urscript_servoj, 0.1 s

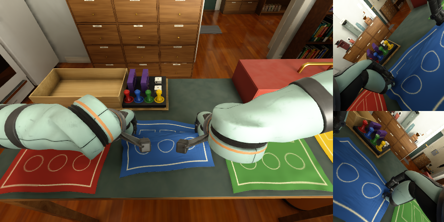R joints 133 59 -108 134 -144 83 -91, 490 -91 45, 1 0 -100, 100 -2 0, 1, tips 12 36 102, 19 49 105, 3 50 105. L joints 90 57 -59 134 94 -122 131, 493 97 49, 1 0 -100, -100 3 -1, 0, tips 14 -38 102, 19 -47 105, 2 -44 103. Torso joints 93. Base. Head 0 28. Camera 267 0 401, 66 0 -75, 0 -100 0
servoj([2.3298, 1.0288, -1.8885, 2.3444, -2.5046, 1.4532, -1.5818]) # right
rq_move(253) # right
set_thumb([0.012, 0.036, 0.102]) # right
set_index([0.019, 0.049, 0.105]) # right
set_middle([0.003, 0.050, 0.105]) # right
servoj([1.5685, 0.9996, -1.0259, 2.3460, 1.6400, -2.1293, 2.2902]) # left
rq_move(255) # left
set_thumb([0.014, -0.038, 0.102]) # left
set_index([0.019, -0.047, 0.105]) # left
set_middle([0.002, -0.044, 0.103]) # left
set_torso([0.093])
set_base([0.000, 0.000, 0.0000])
set_head([0.0018, 0.4878])

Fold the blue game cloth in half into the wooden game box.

servoj([2.3502, 1.0441, -1.8757, 2.3397, -2.4667, 1.4476, -1.6133]) # right
rq_move(255) # right
set_thumb([0.017, 0.061, 0.089]) # right
set_index([0.017, 0.030, 0.096]) # right
set_middle([0.004, 0.040, 0.100]) # right
servoj([1.6152, 1.0073, -1.0268, 2.3389, 1.7004, -2.1445, 2.3104]) # left
set_thumb([0.017, -0.062, 0.088]) # left
set_index([0.016, -0.027, 0.095]) # left
set_middle([0.004, -0.038, 0.099]) # left
set_base([0.000, 0.000, -0.0001])
